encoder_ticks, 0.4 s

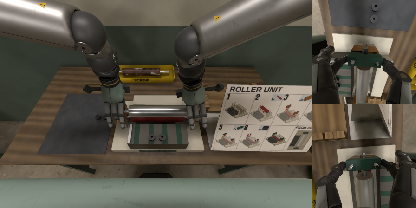R joints 132 15 -128 124 -66 24 7, 416 -161 110, -1 -29 -96, -100 0 1, 84, tips 0 -54 145, 23 81 143, 0 48 147, -23 82 144. L joints 128 31 -120 128 -65 20 2, 414 146 120, -1 3 -100, 100 0 -1, 72, tips 0 48 145, 23 -78 145, 0 -42 146, -23 -81 144. Torso joints 712. Base. Head 0 55. Camera 128 1 558, 57 0 -82, 0 -100 0
3544,2218,594,3462,1301,2317,2123,84,0,-54,145,23,81,143,0,48,147,-23,82,144,3499,2406,683,3503,1303,2277,2068,72,0,48,145,23,-78,145,0,-42,146,-23,-81,144,712,0,0,2048,2048,2673

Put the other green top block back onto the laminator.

3533,2254,641,3456,1365,2311,2147,93,0,-57,145,23,99,132,0,54,147,-23,101,131,3500,2406,684,3504,1302,2278,2069,58,0,3,133,23,-79,145,0,18,118,-23,-81,144,712,0,0,2048,2048,2673
